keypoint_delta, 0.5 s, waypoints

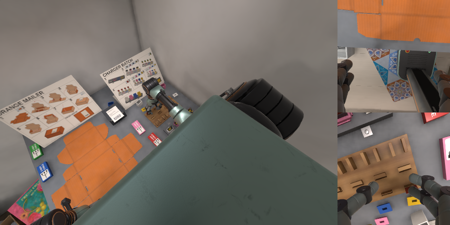R -94 719 439, 0 100 -2, -88 -1 -47, 48, tips 0 -33 145, 12 32 146, -12 31 146. L -332 676 -110, 0 100 0, 72 0 69, 126, tips 0 75 145, 12 -74 147, -12 -74 147. Base. Camera 816, 0 86 50, 100 0 0

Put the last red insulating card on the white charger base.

R438527522504501507496501502t500500500i500501500m500501500 L500500500 B499500500
